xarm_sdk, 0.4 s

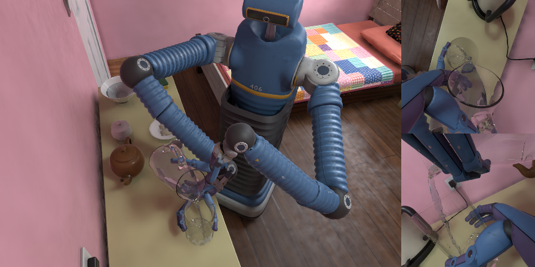R 799 83 64, 84 48 -24, 50 -87 0, 90, tips 16 -7 143, 23 96 142, 6 98 142, -10 99 137. L 749 -22 238, 40 -87 -28, -10 -34 93, 95, tips 5 6 144, 26 -101 142, 8 -106 141, -9 -107 137. Camera 1159 284 987, -59 -33 -74, -49 87 0
right.set_servo_cartesian([798.8, 83.1, 64.2, 178.8, -75.9, 31.1])
right.set_gripper_position(655)
right.move_thumb(15.6, -7.5, 142.8)
right.move_index(23.1, 95.9, 142.2)
right.move_middle(6.3, 98.3, 142.1)
right.move_ring(-10.2, 98.8, 137.4)
left.set_servo_cartesian([748.5, -22.0, 238.3, 106.7, -12.7, 20.8])
left.set_gripper_position(693)
left.move_thumb(5.1, 6.1, 143.5)
left.move_index(25.6, -100.9, 142.1)
left.move_middle(7.5, -106.3, 141.4)
left.move_ring(-9.3, -107.1, 136.9)

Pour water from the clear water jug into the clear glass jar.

right.set_servo_cartesian([798.4, 83.1, 64.5, 179.5, -76.0, 30.4])
right.set_gripper_position(546)
right.move_thumb(17.0, 32.9, 141.8)
right.move_index(21.0, 67.2, 140.1)
right.move_middle(6.1, 82.3, 140.3)
right.move_ring(-9.8, 88.8, 138.0)
left.set_servo_cartesian([748.1, -20.7, 244.1, 104.9, -10.9, 21.1])
left.set_gripper_position(584)
left.move_thumb(14.4, -30.9, 144.7)
left.move_index(21.9, -66.2, 139.1)
left.move_middle(6.0, -81.4, 140.4)
left.move_ring(-10.1, -98.7, 138.1)
